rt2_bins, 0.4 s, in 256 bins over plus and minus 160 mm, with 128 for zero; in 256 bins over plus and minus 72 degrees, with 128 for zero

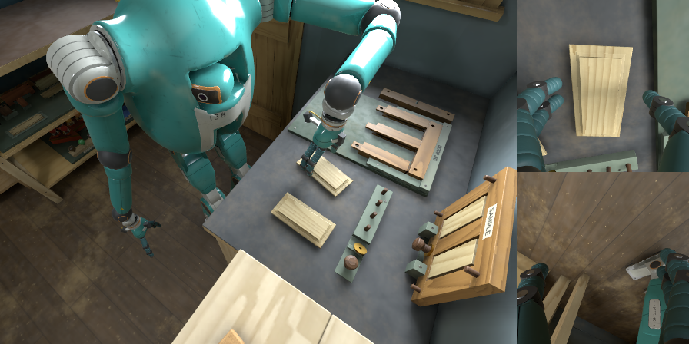R -34 -403 357, 23 4 -97, -78 61 -16, 126, tips 0 -75 146, 12 74 147, -12 74 147. L 405 110 896, 0 2 -100, 10 99 2, 95, tips 0 57 145, 12 -55 147, -12 -56 147. Base. Camera 577 -313 1461, -40 39 -83, 71 70 -1

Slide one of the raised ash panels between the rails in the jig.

0 128 128 128 128 128 128 0 128 128 128 128 128 128 128 128 128 127 127 126 128 128 128 74 128 123 128 128 131 128 128 131 128 128 128 128
